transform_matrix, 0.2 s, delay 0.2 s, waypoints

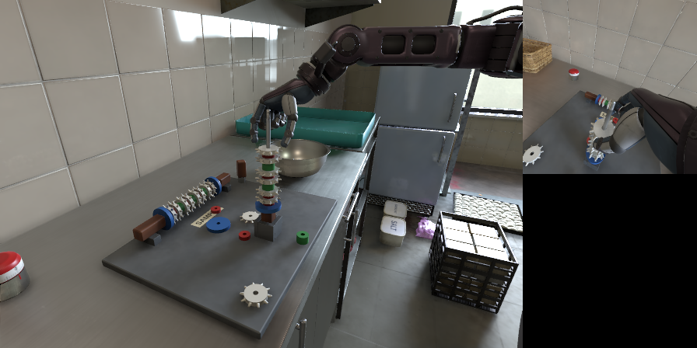R 486 -202 220, -11 44 -89, 97 26 0, 30, tips 13 11 105, 13 69 105, 5 37 57, -8 34 50, -19 33 46. Base. Camera 156 186 372, 62 -68 -40, -74 -67 -1
matrix: -0.233 0.966 -0.114 0.486 0.860 0.259 0.440 -0.202 0.454 0.005 -0.891 0.220; gripper: 0.030; thumb: 0.013 0.011 0.105; index: 0.013 0.069 0.105; middle: 0.005 0.037 0.057; ring: -0.008 0.034 0.050; little: -0.019 0.033 0.046
base: 0.000 0.000 0.000

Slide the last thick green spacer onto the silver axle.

matrix: -0.097 0.994 -0.045 0.481 0.885 0.107 0.454 -0.244 0.456 0.004 -0.890 0.208; gripper: 0.032; thumb: 0.013 0.009 0.105; middle: 0.005 0.037 0.062; ring: -0.008 0.034 0.054; little: -0.019 0.033 0.047
base: 0.000 0.001 -0.001
